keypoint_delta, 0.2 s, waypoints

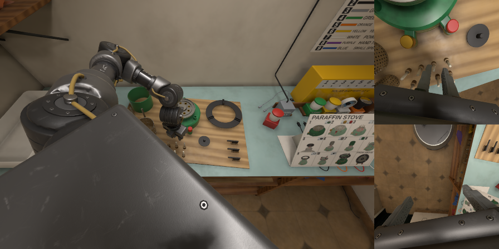R 422 336 -25, 0 100 0, -31 0 95, 110. L -50 667 380, 7 99 8, 83 -2 -56, 23. Base. Head 43 56. Camera 780, 0 82 57, 100 0 0

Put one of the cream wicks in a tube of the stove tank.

R500500500 L499517500484503483483501481 B500500500
